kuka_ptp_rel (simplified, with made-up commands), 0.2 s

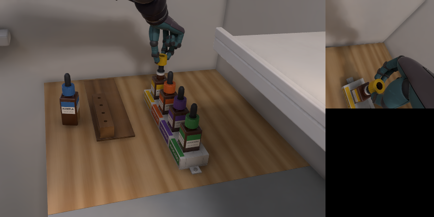R joints 59 59 52 83 -54 26 6, 638 -228 160, -1 0 -100, 100 0 -1, 26, tips 14 27 124, 23 68 125, 6 68 125, -10 42 58, -22 41 52. Torso joints 790. Base. Camera -84 -709 534, 71 46 -53, 57 -82 7

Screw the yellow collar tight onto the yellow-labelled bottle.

PTP_REL {A1 -0.25, A2 0.44, A3 -0.72, A4 0.10, A5 -0.32, A6 -0.81, A7 0.21}
GRIP(11.2)
